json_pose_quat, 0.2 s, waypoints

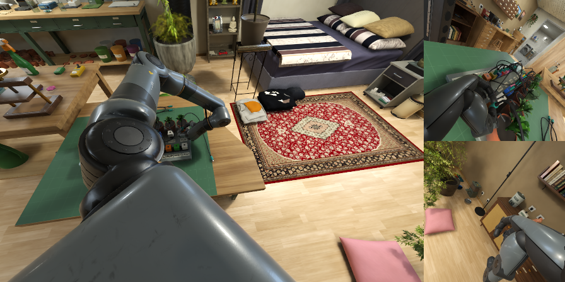R 391 -339 298, -1 0 -100, -20 -98 0, 28, tips 17 16 108, 27 77 109, 6 44 75, -13 40 67. L 339 483 74, -15 91 -38, 92 27 28, 0, tips 14 -36 106, 25 -56 109, 6 -45 63, -14 -43 57. Base. Head 43 54. Camera 102 48 623, 43 40 -81, 68 -73 0
{"right": {"position": [0.391, -0.339, 0.298], "rotation": [0.001, -0.995, 0.101, 0.004], "gripper": 0.028, "thumb": [0.017, 0.016, 0.108], "index": [0.027, 0.077, 0.109], "middle": [0.006, 0.044, 0.075], "ring": [-0.013, 0.040, 0.067]}, "left": {"position": [0.339, 0.483, 0.074], "rotation": [0.366, -0.433, -0.708, -0.421], "gripper": 0.000, "thumb": [0.014, -0.036, 0.106], "index": [0.025, -0.056, 0.109], "middle": [0.006, -0.045, 0.063], "ring": [-0.014, -0.043, 0.057]}, "base": [0.000, 0.000, 0.000], "head": [0.752, 0.951]}

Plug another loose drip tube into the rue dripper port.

{"right": {"position": [0.391, -0.338, 0.298], "rotation": [0.000, -0.995, 0.101, 0.005], "index": [0.026, 0.077, 0.108]}, "left": {"position": [0.337, 0.483, 0.067], "rotation": [0.366, -0.435, -0.708, -0.419], "gripper": 0.001, "thumb": [0.020, -0.056, 0.095], "index": [0.023, -0.037, 0.096], "middle": [0.006, -0.045, 0.064]}}
